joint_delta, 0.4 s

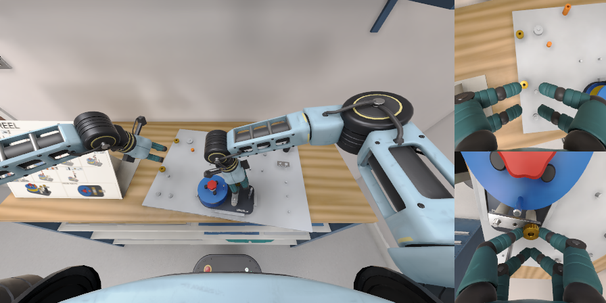R joints 95 11 -110 102 -91 90 -96, 381 -50 82, 4 -34 -94, 99 11 0, 18, tips 19 -16 130, 19 18 131, -19 5 130, -19 -4 130. L joints 99 78 -106 128 -109 63 -51, 463 265 145, 41 -11 -90, -25 -97 0, 21, tips 19 18 109, 19 -18 109, -19 -19 109, -19 19 109. Torso joints 748. Base. Head 0 52. Camera 128 1 582, 62 0 -78, 0 -100 0

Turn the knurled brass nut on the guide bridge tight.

R490502510466547506621485t500530482i500456468m500461465r500539464 L500500500500500500500501i500500499m500500500r500500500 B500500500
